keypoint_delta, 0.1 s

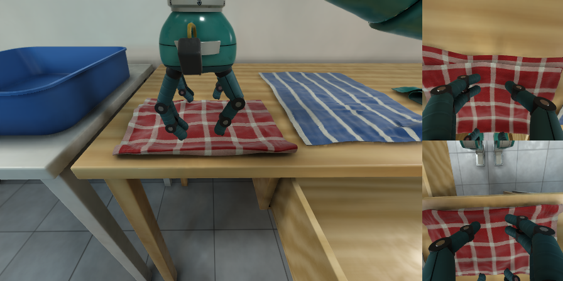R -16 149 227, -1 100 0, -100 -1 -2, 42, tips 0 -30 145, 12 29 147, -12 29 147. L -18 149 365, 1 100 0, 100 -1 2, 42, tips 0 30 146, 12 -29 147, -12 -29 147. Base. Head 0 38. Camera 971, 0 61 79, 100 0 0

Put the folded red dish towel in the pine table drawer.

R497522500505500500496499500t500499500i500501500m500499500 L496523499505500500496500500t500499500i500499500m500500500 B500500500
